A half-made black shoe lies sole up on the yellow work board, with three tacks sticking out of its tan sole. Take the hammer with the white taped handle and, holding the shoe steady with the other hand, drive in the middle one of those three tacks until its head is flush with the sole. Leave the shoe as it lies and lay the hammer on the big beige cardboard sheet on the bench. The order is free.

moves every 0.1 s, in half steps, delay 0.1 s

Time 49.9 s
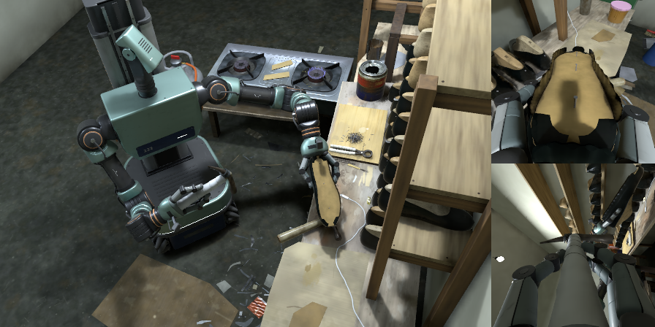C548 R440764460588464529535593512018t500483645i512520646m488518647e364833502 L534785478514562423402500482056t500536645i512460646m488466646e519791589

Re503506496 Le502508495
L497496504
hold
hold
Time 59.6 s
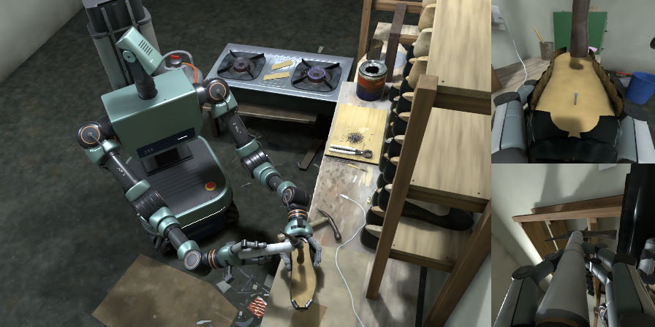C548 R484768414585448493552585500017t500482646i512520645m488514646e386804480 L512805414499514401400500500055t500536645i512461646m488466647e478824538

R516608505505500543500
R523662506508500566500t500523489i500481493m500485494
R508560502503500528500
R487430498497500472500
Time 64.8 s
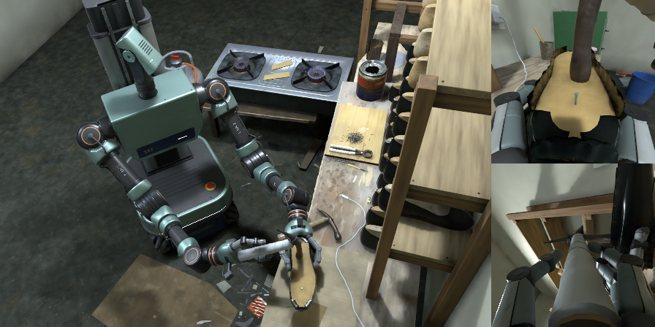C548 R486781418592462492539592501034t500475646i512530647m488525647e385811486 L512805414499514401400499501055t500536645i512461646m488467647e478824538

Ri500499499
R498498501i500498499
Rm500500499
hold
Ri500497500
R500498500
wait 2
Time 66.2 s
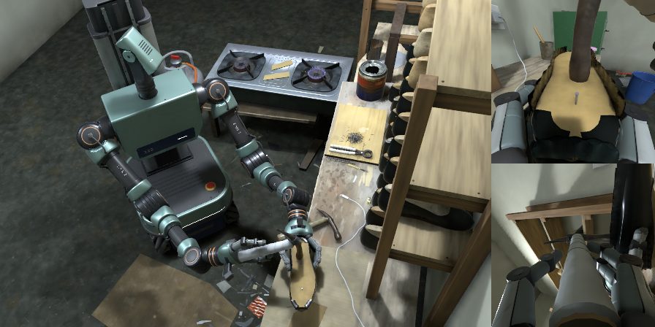C548 R486782418592462494538592501034t500475646i512528647m488524646e384810484 L512805414499514401400499501055t500536645i512461646m488467647e478824538

R496498497493482499500
R496498497493484499500
R497498499494486501500
hold
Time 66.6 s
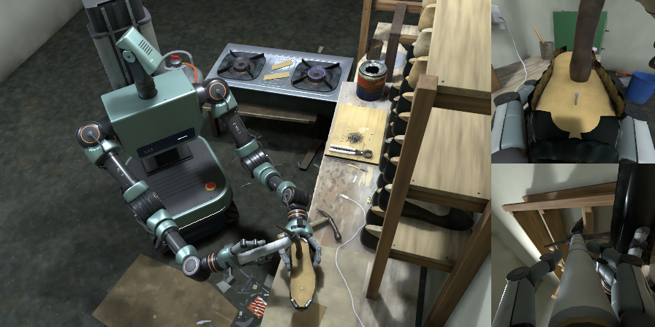C548 R485782417592461505539592501033t500475646i512528646m488524646e383804478 L512805414499514401400500500055t500536645i512461646m488467647e478824538

hold
R498498501500500500500m500499500
Ri500499500
hold
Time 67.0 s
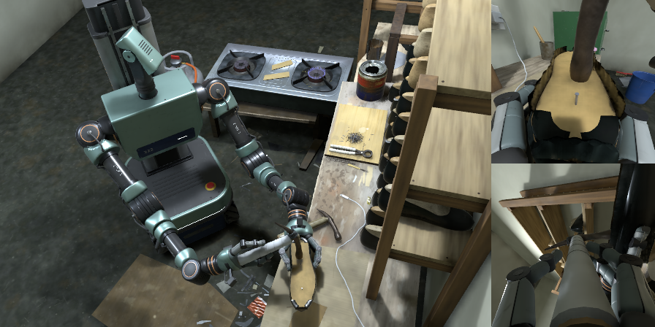C548 R485782417592462509538592501033t500475646i512527646m488524646e383801476 L512805414499514401400500500055t500536645i512461646m488467647e478824538

Rt500504500i500500501m500501500
Rt500505500
Rt500505500
Rt500505500i500500499
Rt500505500i500500499
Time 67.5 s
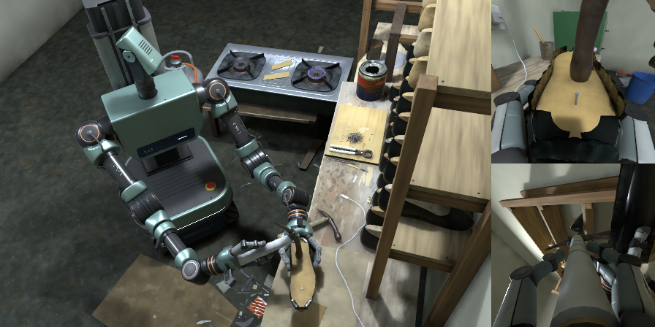C548 R485782417592462509538592501028t500481646i512528647m488525646e383801476 L512805414499514401400500500055t500536645i512461646m488467647e478824538

Rt500505500
Rt500505500
Rt500505500
Rt500501500
Rt500508497i500493499m500493499
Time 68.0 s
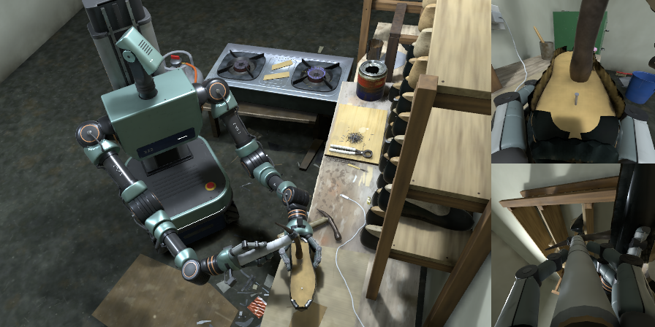C548 R485782417592462509538592501023t500486646i512528646m488526646e383801476 L512805414499514401400500501055t500536645i512461646m488467647e478824538

Rt500516492i500486497m500486497
Rt500522488i500482495m500482494
hold
R501500502t500522488i500482494m500483494
R504500503i500482495m500484495
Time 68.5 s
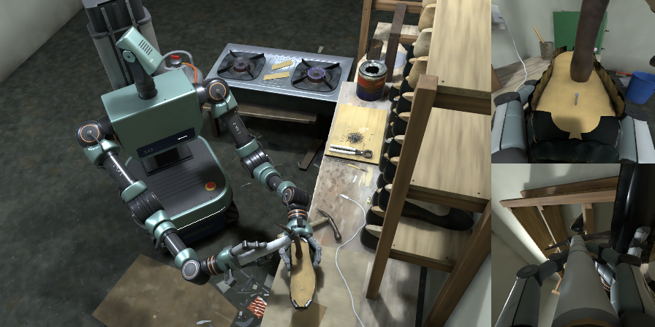C548 R485782417592462509538592501018t500488645i512525646m488522646e383801476 L512805414499514401400500500055t500536645i512461646m488467647e478824538

hold
R501500502
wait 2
R500494500
R500488500
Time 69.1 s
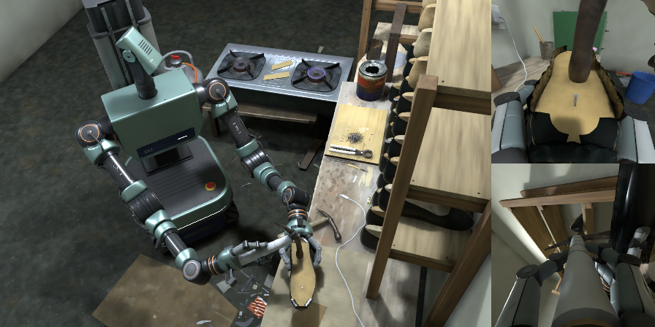C548 R486782417592462509538592501018t500488645i512525646m488522646e384801475 L512805414499514401400499501055t500536645i512461646m488467647e478824538

R499480498503502501500
R498472492509504500500
R499468485515506499500
R499466478520508499500
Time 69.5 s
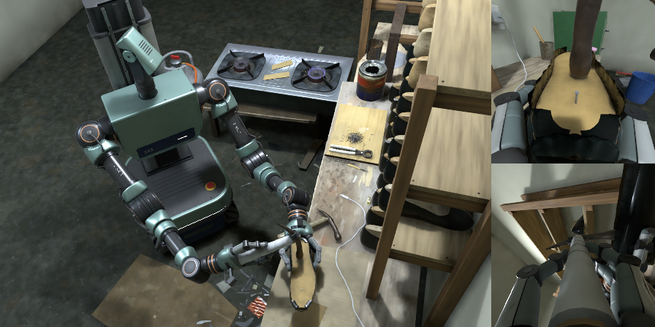C548 R486778415592462504538593505018t500488645i512525646m488522646e384802476 L512805414499514401400499501055t500536645i512461646m488467647e478824538

R499468476523510497500
R498472474523510497500
R499482480519508497500 Lt500475493i500518497
R498488488512506498500
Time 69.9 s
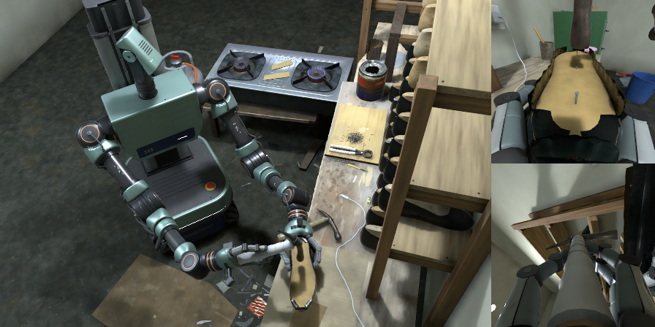C548 R486774410592462493539591517018t500488645i512525646m488522646e384802477 L512805414499514401400500501055t500536645i512461646m488467647e478824538

R497492495
hold
hold
R499496503501500497500
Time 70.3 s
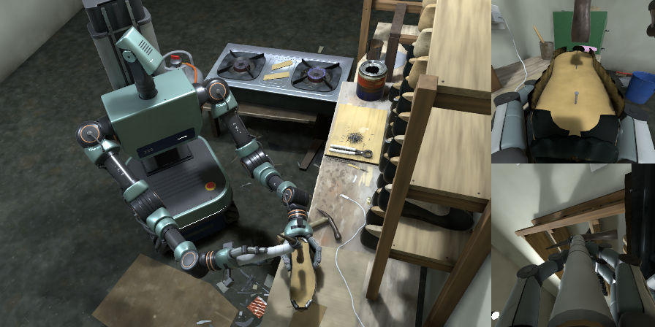C548 R486773409592462490539590518018t500488645i512525646m488522646e384803478 L512805414499514401400500501055t500536645i512461646m488467647e478824538

hold
hold
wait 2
R491458505498502474500
R483422507495504448500
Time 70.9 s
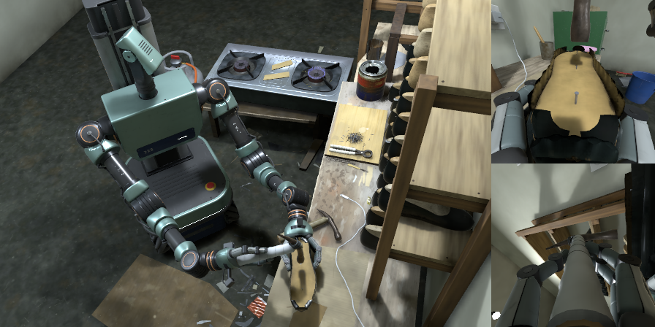C548 R486773409591461490540590519018t500488645i512526646m488522646e385802478 L512805414499514401400500501055t500536645i512461646m488467647e478824538

R479408507495504439500
R484442504499504460500
R494490501501502488500
R510572506499500528500
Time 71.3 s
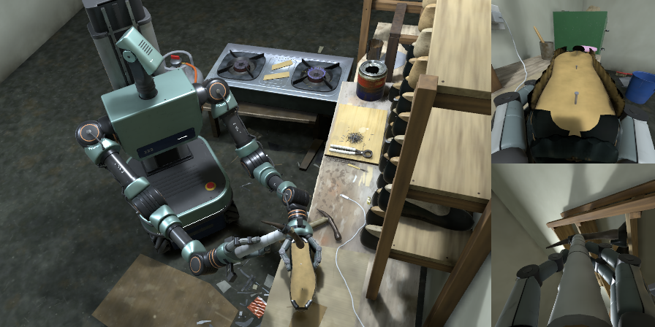C548 R483759409574434489567573516018t500488645i512525646m488522646e388797477 L512805414499514401400499501055t500536645i512461646m488467647e478824538

R523636508499500557500
R527668508499500571500
R511574503499500532500
R488440499500500475500
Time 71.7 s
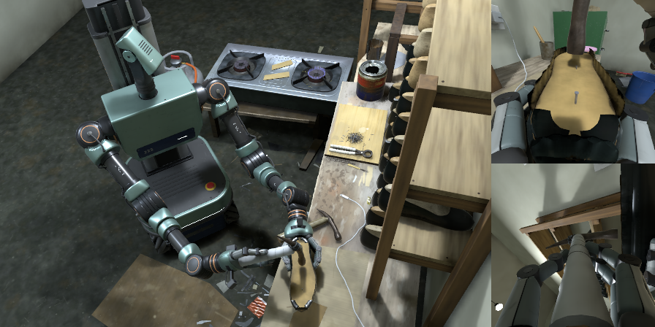C548 R487783411593464490537592514018t500485646i512522646m488519645e384805479 L512805414500515401400500500055t500535645i512461646m488466647e478824538

R474364493503500442500t500525488i500487496m500490497
R476364497500500448500 L498498501
R497494504498500501500i500483495m500486496
R519620506500500547500
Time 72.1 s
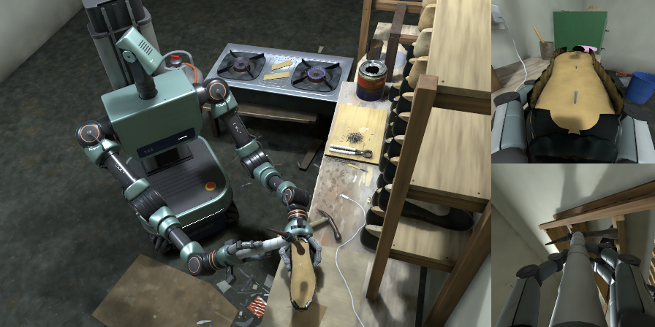C548 R483763410579440490561578515018t500488645i512525646m488521646e387799477 L512805414499514401400500500055t500535645i512461646m488466647e478824538

R523658506500502564500
R506544503500500521500
R486420499499500469500
R474348493501500438500
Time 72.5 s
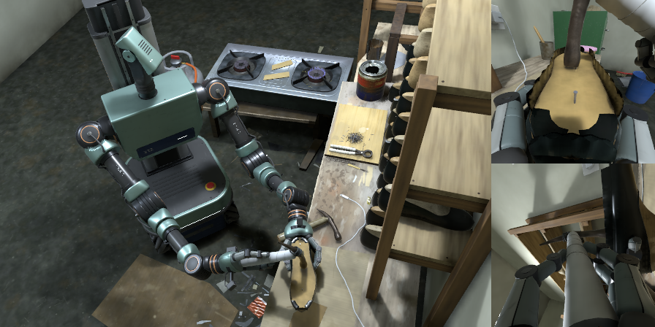C548 R487783411592462489539591515018t500486645i512523646m488520646e384805480 L512805414499515401400500500055t500535645i512461646m488466647e478824538

R480384497
R505526504499500512500
R522640507500500556500
R522644507500500559500
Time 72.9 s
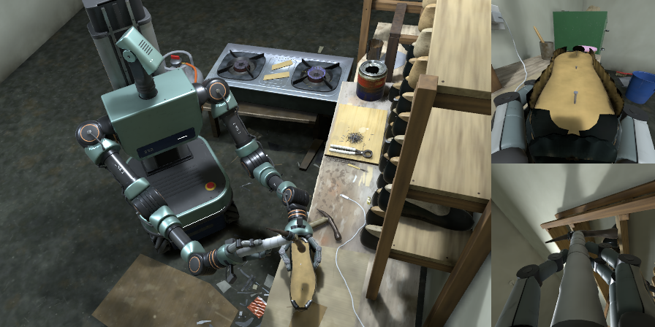C548 R485772410586449489552584515018t500488645i512525646m488521646e385804479 L512805414499514401400500500055t500535645i512461646m488466647e478824538

R501518502500500509500
R483404498501500459500
R472342494501500434500
R484412499498500467500
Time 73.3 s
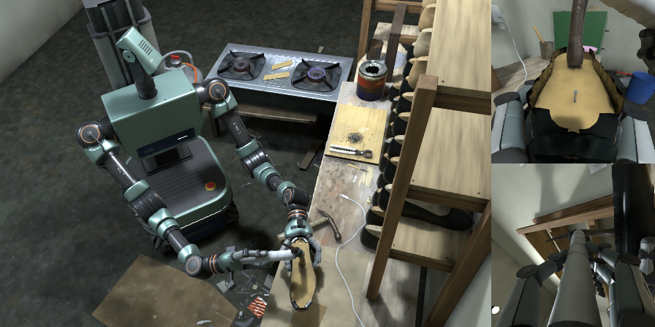C548 R485772410585448489553583516018t500488645i512525646m488521646e386800478 L512805413499514401400500500055t500535645i512461646m488466647e478824538

R507552505499500523500
R523656506500500564500
R517624507500500552500
R497510504499500507500
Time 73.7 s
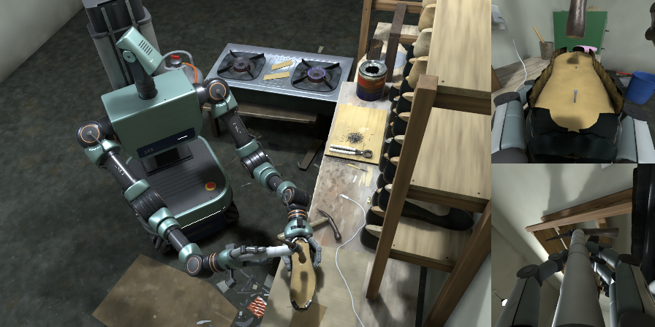C548 R487783410592462490539591515018t500488645i512525646m488521647e384805479 L512805413499514401400500500055t500535645i512461646m488466647e478824538

R485444501501500477500
R486442499501500477500
R492464502
hold
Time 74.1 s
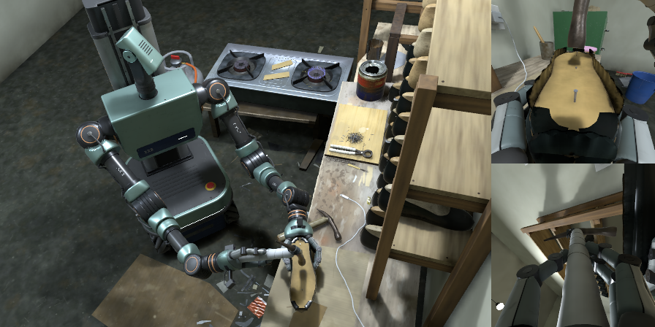C548 R485776410588454489547587515018t500488645i512525646m488521647e385805479 L512805414499514401400500501055t500535645i512461646m488466647e478824538

hold
hold
hold
R499494503
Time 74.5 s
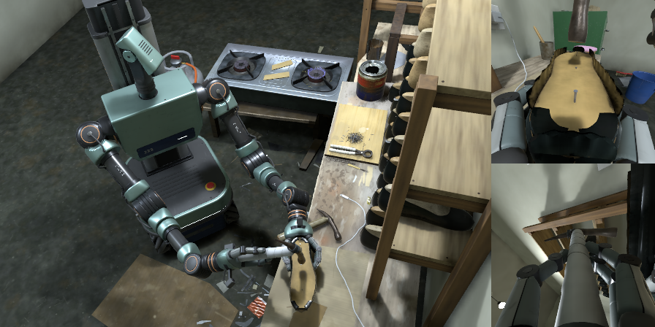C548 R485776410588454489547587515018t500488645i512525646m488521646e385805479 L512805414499514401400500501055t500535645i512461646m488466647e478824538

hold
R497494504498500496500
Rm500485494
hold
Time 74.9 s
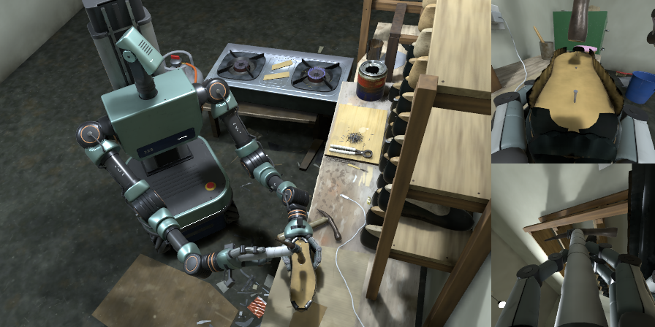C548 R485775410588454489548587515018t500488645i512525646m488521646e385805479 L512805414499514401400500501055t500535645i512461646m488466647e478824538

R499492503
R493458508487502480500
R484410517473504458500
R480396517470506452500
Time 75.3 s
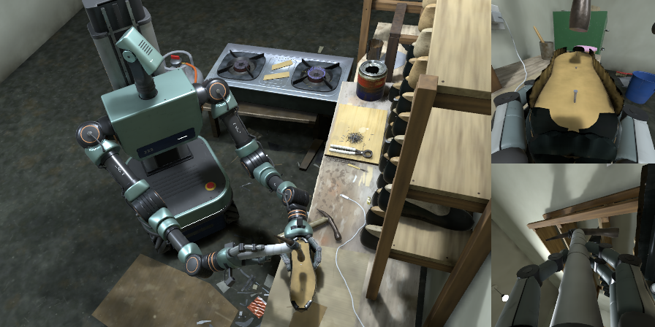C548 R483767412581442493559581507018t500488645i512525646m488521646e386801478 L512805414499514401400500500055t500535645i512461646m488466647e478824538

R485436510482504471500
R497502504495502498500
R512584505502500533500
R523642508506498558500
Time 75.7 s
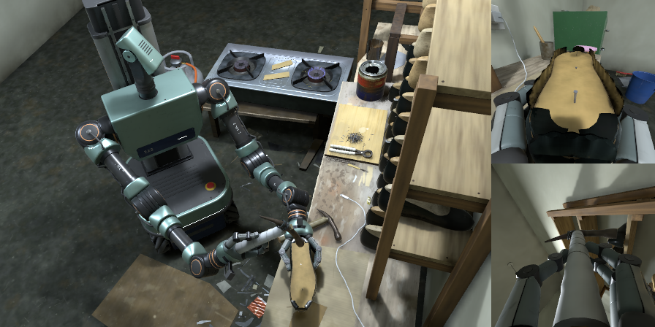C548 R483766413579439496561579500018t500488645i512525646m488521646e386799477 L512805414499514401400500501055t500535645i512461646m488466647e478824538

R523658508508498566500
R506548503503500523500
R486422499497502468500
R474348493493500436500i500484495m500488496
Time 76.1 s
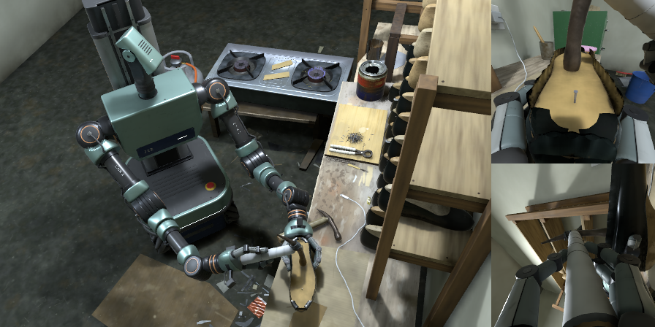C548 R486783414591458495542591503018t500487645i512525646m488520645e384806480 L512805414499514401400500500055t500535645i512461646m488466647e478824538

R481386499494502455500
R502520504501500511500
R522642507508500557500i500481494m500487495
R518634504507500555500
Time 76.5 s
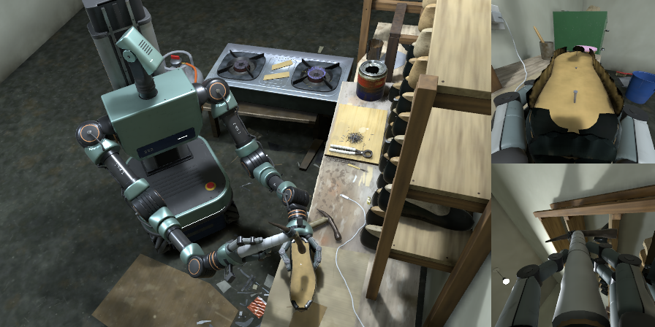C548 R485778414588453496547588502018t500488645i512526646m488520646e385804479 L512805413499514401400500501055t500535645i512461646m488466647e478824538

R499508503500500504500
R480390497494500455500
R474344493493502436500
R489432501496502475500
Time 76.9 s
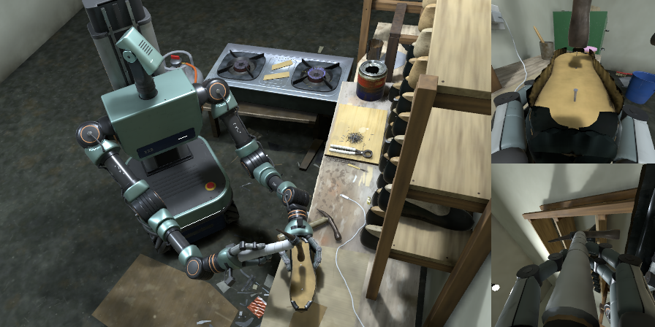C548 R484771413583444496556583501018t500488645i512526646m488520645e385803478 L512805413499514401400500500055t500535645i512461646m488466647e478824538

R512576505503500532500
R523668506509500568500
R511586503504500537500
R489446501498500479500
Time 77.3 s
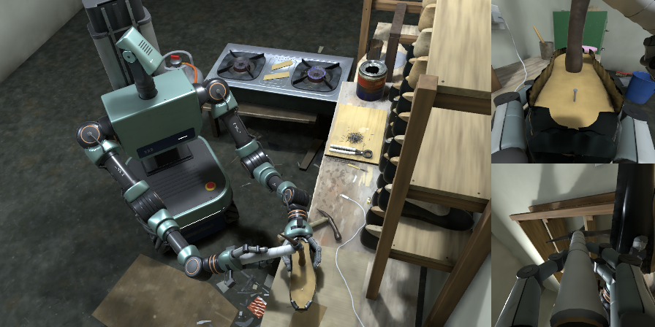C548 R486784414592461495539592502017t500487645i512525646m488519645e384806480 L512805414499515401400500500055t500535645i512461646m488466647e478824538

R477362494494500442500
R478366496494502446500
R496492502499502498500
R517622507506500549500
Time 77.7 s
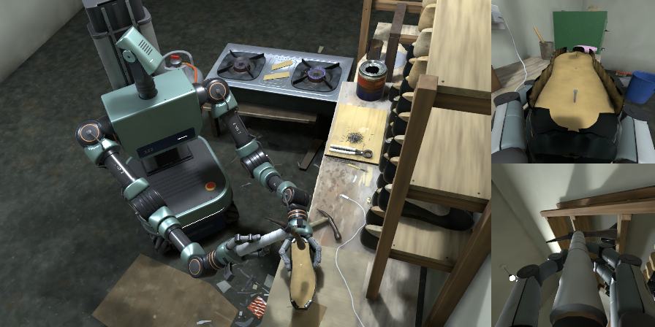C548 R484767414580441497559581500017t500488645i512526646m488520645e386800477 L512805414499514401400500501055t500535645i512461646m488466647e478824538

R522652507508500562500
R505532504501500515500
R486406499495500462500
R474340493492500434500m500489497
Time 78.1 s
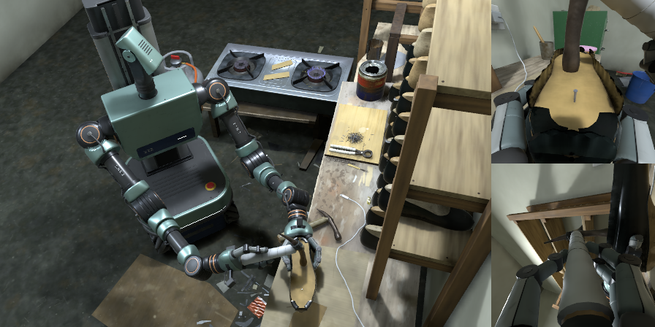C548 R486781414590457495544590502017t500488645i512526646m488519645e384806480 L512805414499514401400500500055t500535645i512461646m488466647e478824538

R483410498496500466500
R506554503503500523500
R522658507509500563500
R515620508507500551500
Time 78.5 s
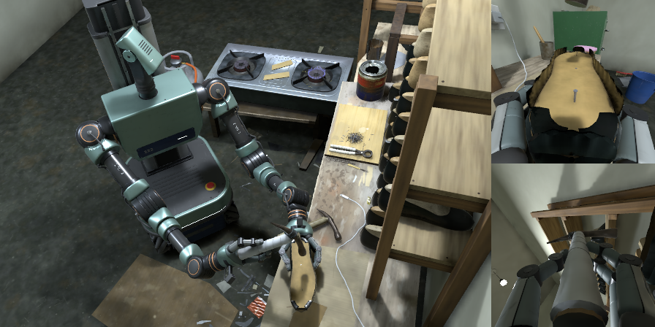C548 R486780414589456496545589503017t500489645i512527646m488520645e384805479 L512805413499514401400500501055t500535645i512461646m488466647e478824538

R495500503499502503500
R484438499498502474500
R486442499498500479500
hold
